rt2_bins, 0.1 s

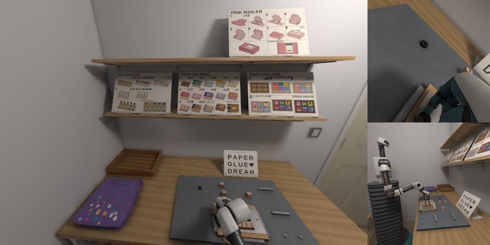R 441 -324 60, 1 0 -100, 98 -18 1, 9, tips 14 30 124, 15 63 125, 7 44 64, -10 41 58, -21 41 52. Base. Camera 80 -30 757, 90 -24 -37, -26 -96 0

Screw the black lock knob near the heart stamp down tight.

0 129 128 128 128 129 86 255 128 128 128 128 128 128 128 128 128 128 128 128 128 128 128 128 128 128
